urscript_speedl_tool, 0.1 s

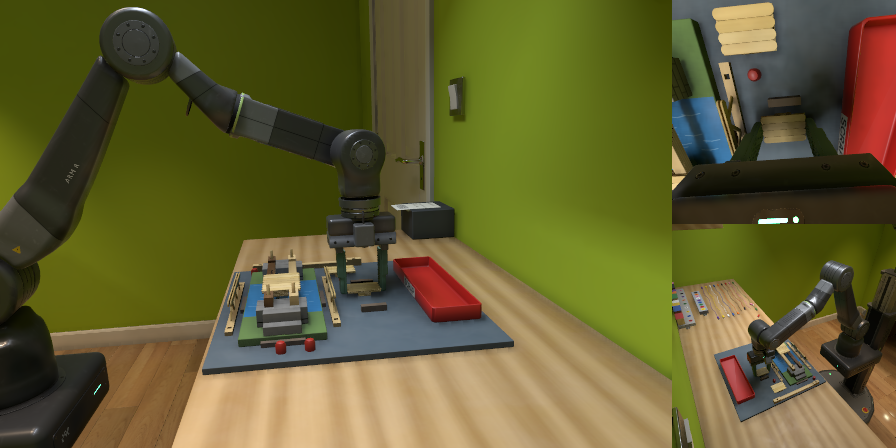R 34 274 791, 0 100 0, 99 0 10, 56. Base. Camera 1148, -1 21 98, 100 4 0

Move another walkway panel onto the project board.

speedl(in_tool([0.000, 0.000, 0.000, 0.00, 0.00, 0.00]), a=5)
rq_move(95)
set_base([0.000, 0.000, 0.00])
